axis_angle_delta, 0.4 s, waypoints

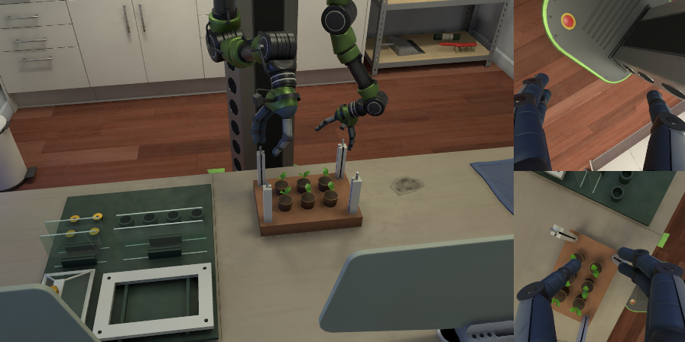R 435 -320 957, 2 -38 -93, -100 -8 1, 49, tips 0 -34 145, 12 33 146, -12 33 146. L 78 218 561, -28 -20 -94, -77 -53 34, 126, tips 0 75 145, 12 -74 147, -12 -74 147. Base. Camera 1240 -827 1640, -67 39 -63, 52 85 -3

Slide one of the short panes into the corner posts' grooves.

right position: 0.0 0.0 0.0; rotation: 0.79 -0.54 0.28 0.5; gripper: 5.0; thumb: 0.0 0.0 0.0; index: 0.0 0.0 0.0; middle: 0.0 0.0 0.0
left position: 0.0 0.0 0.0; rotation: 0.95 -0.31 -0.03 0.5
base: -0.5 -1.3 0.0
